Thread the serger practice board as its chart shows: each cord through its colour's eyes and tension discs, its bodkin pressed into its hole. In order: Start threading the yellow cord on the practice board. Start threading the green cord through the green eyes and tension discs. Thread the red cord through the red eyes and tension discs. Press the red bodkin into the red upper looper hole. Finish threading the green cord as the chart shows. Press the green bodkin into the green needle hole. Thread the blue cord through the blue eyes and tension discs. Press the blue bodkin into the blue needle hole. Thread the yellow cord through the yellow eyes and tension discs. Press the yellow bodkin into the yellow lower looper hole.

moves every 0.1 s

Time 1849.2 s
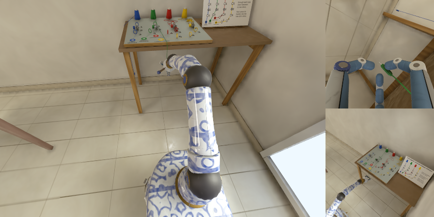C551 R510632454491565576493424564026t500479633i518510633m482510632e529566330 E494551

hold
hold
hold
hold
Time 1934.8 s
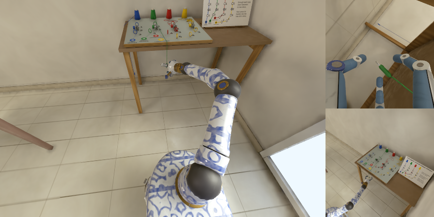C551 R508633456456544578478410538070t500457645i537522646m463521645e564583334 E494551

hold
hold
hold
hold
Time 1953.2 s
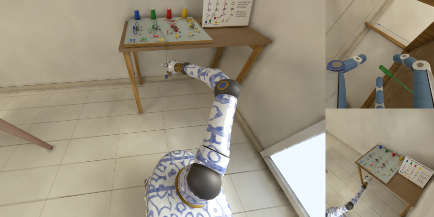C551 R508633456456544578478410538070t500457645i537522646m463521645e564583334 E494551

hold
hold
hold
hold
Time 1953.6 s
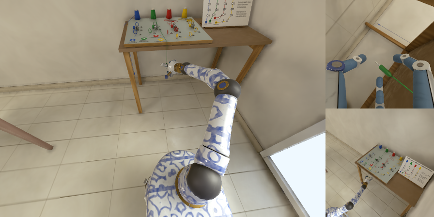C551 R508633456456544578478410538070t500457645i537522646m463521645e564583334 E494551

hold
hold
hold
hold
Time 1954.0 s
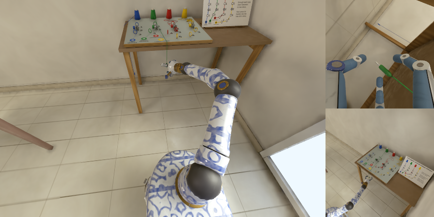C551 R508633456456544578478410538070t500457645i537522646m463521645e564583334 E494551

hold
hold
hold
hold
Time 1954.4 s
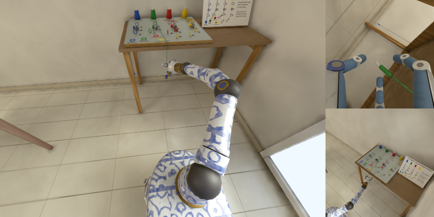C551 R508633456456544578478410538070t500457645i537522646m463521645e564583334 E494551

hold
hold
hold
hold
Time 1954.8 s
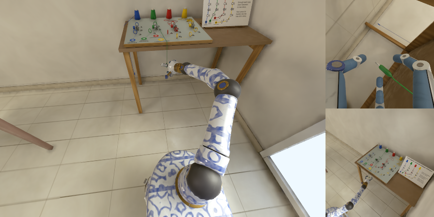C551 R508633456456544578478410538070t500457645i537522646m463521645e564583334 E494551

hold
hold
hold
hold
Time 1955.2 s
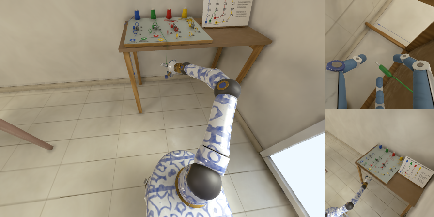C551 R508633456456544578478410538070t500457645i537522646m463521645e564583334 E494551

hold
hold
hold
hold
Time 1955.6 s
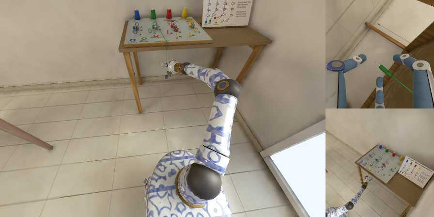C551 R508633456456544578478410538070t500457645i537522646m463521645e564583334 E494551

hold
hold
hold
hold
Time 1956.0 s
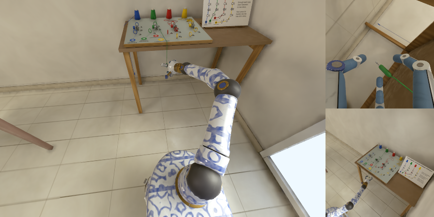C551 R508633456456544578478410538070t500457645i537522646m463521645e564583334 E494551

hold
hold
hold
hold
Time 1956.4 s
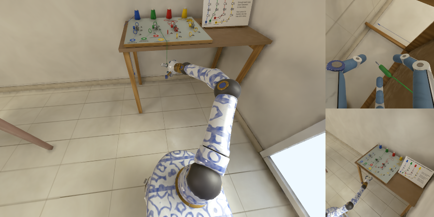C551 R508633456456544578478410538070t500457645i537522646m463521645e564583334 E494551

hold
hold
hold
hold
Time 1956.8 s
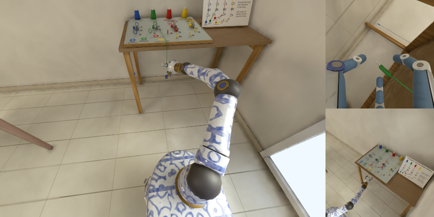C551 R508633456456544578478410538070t500457645i537522646m463521645e564583334 E494551

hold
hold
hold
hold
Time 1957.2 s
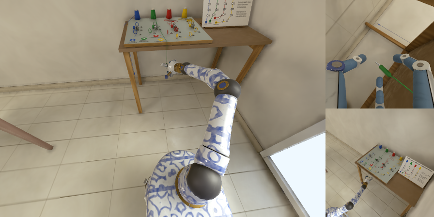C551 R508633456456544578478410538070t500457645i537522646m463521645e564583334 E494551

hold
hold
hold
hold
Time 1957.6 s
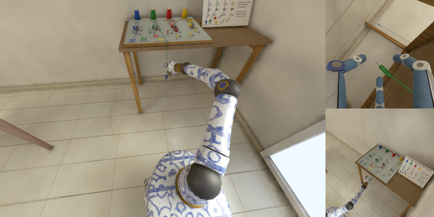C551 R508633456456544578478410538070t500457645i537522646m463521645e564583334 E494551

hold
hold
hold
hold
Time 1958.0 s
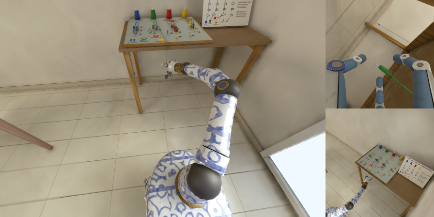C551 R508633456456544578478410538070t500457645i537522646m463521645e564583334 E494551

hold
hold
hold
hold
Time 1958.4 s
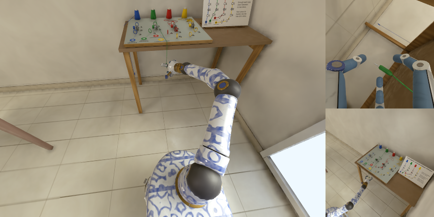C551 R508633456456544578478410538070t500457645i537522646m463521645e564583334 E494551

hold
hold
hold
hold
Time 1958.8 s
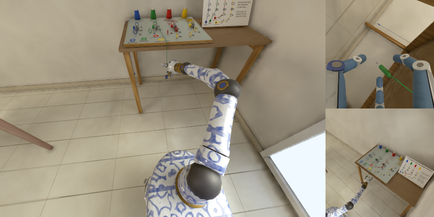C551 R508633456456544578478410538070t500457645i537522646m463521645e564583334 E494551

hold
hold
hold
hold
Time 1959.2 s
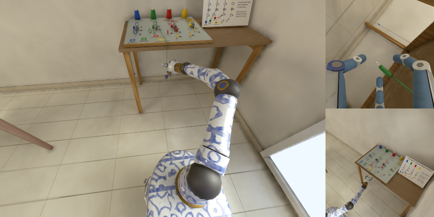C551 R508633456456544578478410538070t500457645i537522646m463521645e564583334 E494551

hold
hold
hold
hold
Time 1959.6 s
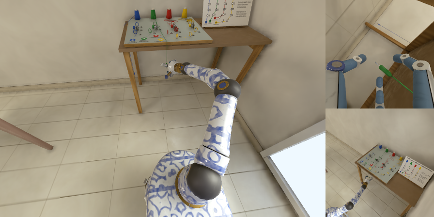C551 R508633456456544578478410538070t500457645i537522646m463521645e564583334 E494551

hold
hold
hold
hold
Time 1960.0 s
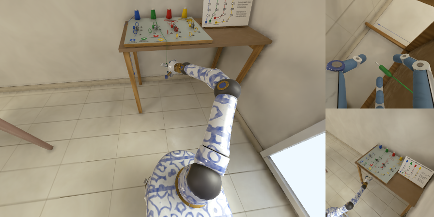C551 R508633456456544578478410538070t500457645i537522646m463521645e564583334 E494551

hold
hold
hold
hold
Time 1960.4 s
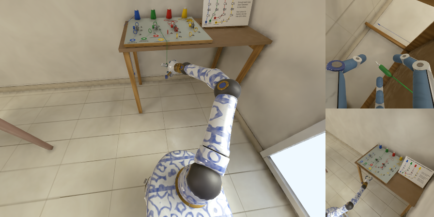C551 R508633456456544578478410538070t500457645i537522646m463521645e564583334 E494551

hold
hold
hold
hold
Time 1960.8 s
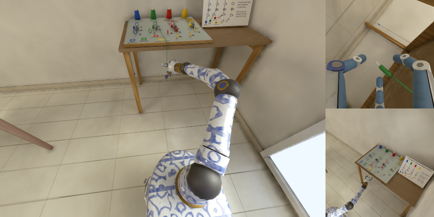C551 R508633456456544578478410538070t500457645i537522646m463521645e564583334 E494551

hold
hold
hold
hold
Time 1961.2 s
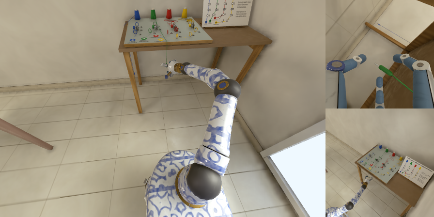C551 R508633456456544578478410538070t500457645i537522646m463521645e564583334 E494551

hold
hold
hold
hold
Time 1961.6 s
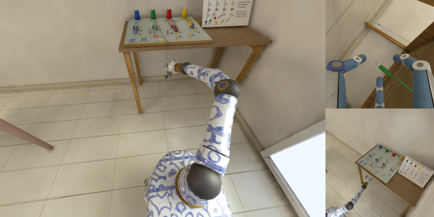C551 R508633456456544578478410538070t500457645i537522646m463521645e564583334 E494551

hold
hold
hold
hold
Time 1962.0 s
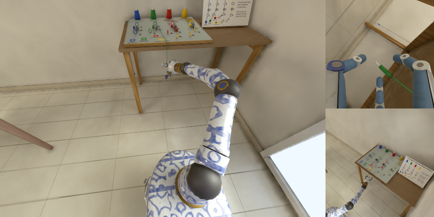C551 R508633456456544578478410538070t500457645i537522646m463521645e564583334 E494551

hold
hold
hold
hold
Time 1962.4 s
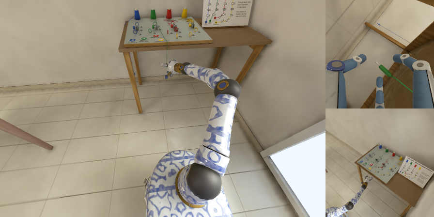C551 R508633456456544578478410538070t500457645i537522646m463521645e564583334 E494551

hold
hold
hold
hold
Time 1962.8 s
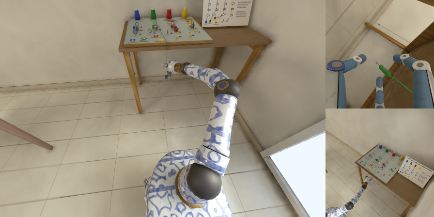C551 R508633456456544578478410538070t500457645i537522646m463521645e564583334 E494551

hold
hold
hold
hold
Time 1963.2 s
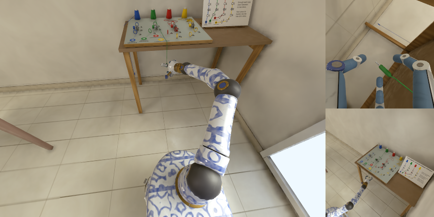C551 R508633456456544578478410538070t500457645i537522646m463521645e564583334 E494551

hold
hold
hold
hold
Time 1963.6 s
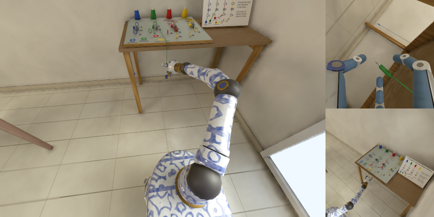C551 R508633456456544578478410538070t500457645i537522646m463521645e564583334 E494551

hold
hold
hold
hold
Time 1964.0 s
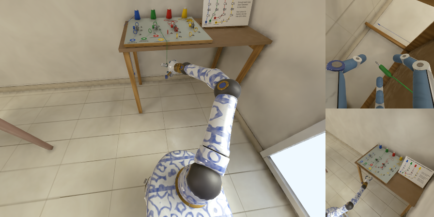C551 R508633456456544578478410538070t500457645i537522646m463521645e564583334 E494551

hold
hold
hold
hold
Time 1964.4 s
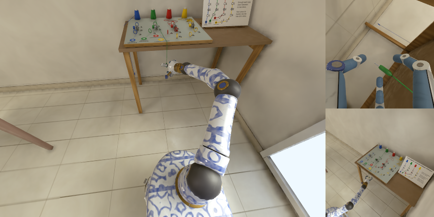C551 R508633456456544578478410538070t500457645i537522646m463521645e564583334 E494551

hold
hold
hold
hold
